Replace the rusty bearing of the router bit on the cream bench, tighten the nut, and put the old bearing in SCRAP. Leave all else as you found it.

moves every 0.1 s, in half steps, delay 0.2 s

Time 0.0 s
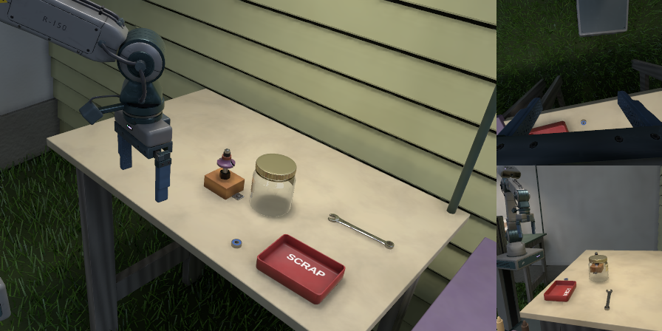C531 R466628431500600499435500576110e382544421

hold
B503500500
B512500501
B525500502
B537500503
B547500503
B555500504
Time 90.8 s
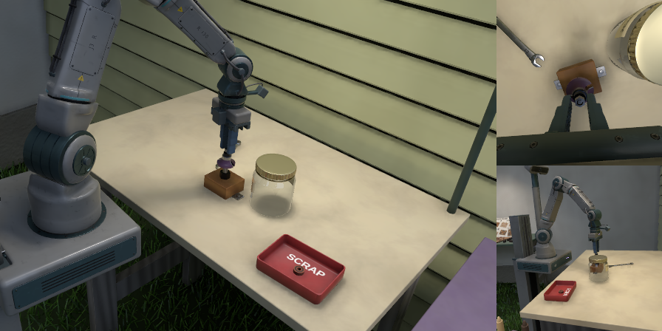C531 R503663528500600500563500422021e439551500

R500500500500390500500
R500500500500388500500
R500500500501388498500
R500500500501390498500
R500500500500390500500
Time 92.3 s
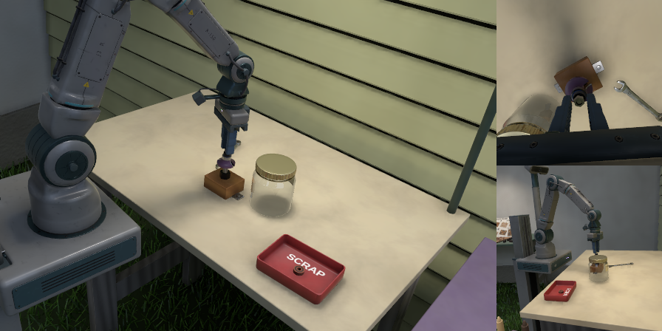C531 R503664528500600500440500580021e447550488

R498500499501390498500
R500500500501388498500
R500500500500388500500
R500500500498390499500
R500500500501390498500
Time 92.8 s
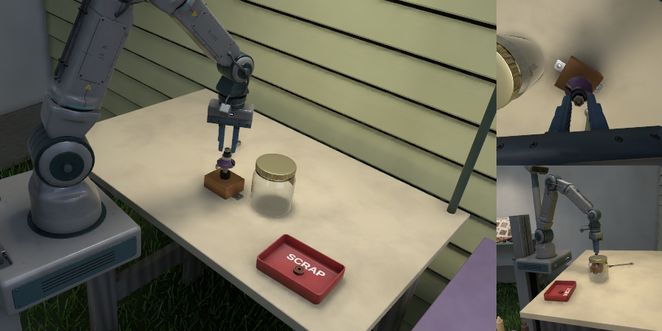C531 R503663528500600500401500488021e449550485

R500500500500390500500
R501500498500390500500
R500500500500388500500
R498500499501388498500
R500500500501390498500
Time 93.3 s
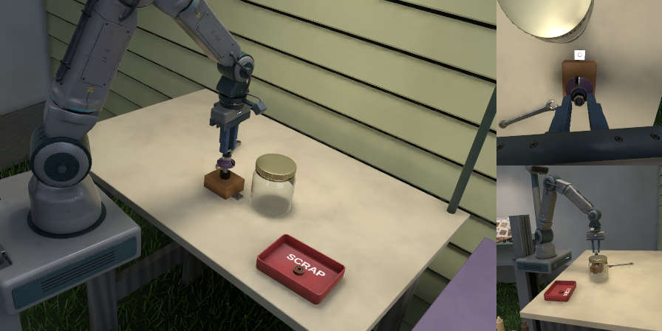C531 R503663528500600500460500408021e452550482

R500500500500390500500
R500500500500398500500
R500500500500436500500
R500500500500476500500
hold
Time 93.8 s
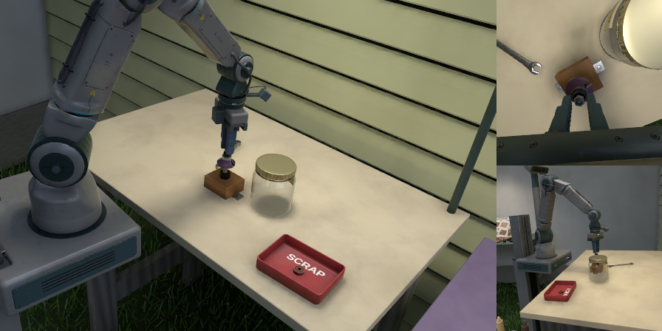C531 R503663528500600500554500416021e455551478

R500500500500502500478
hold
hold
hold
R500500500500508500500
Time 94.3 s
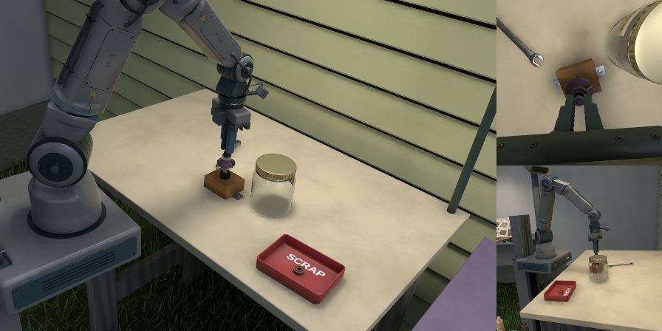C531 R503663528500600500558500418012e455551478

R500500500500544500500
R500500500500586500500
R500500500500606500500
R500500500500608500500
R500500500500608500500
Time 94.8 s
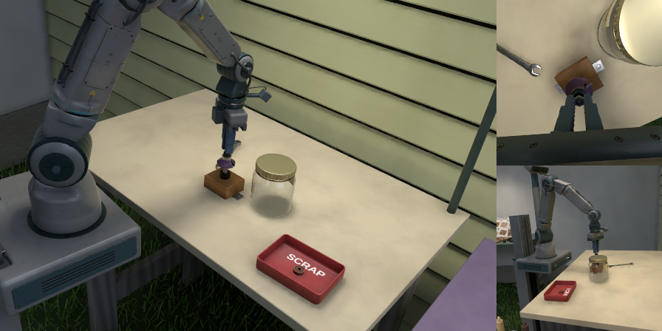C531 R503664528500600500517500402012e453551480

R500500500500608500500
R500500500502610501500
R500500500502610501500
R500500500499608502500
R500500500499608502500
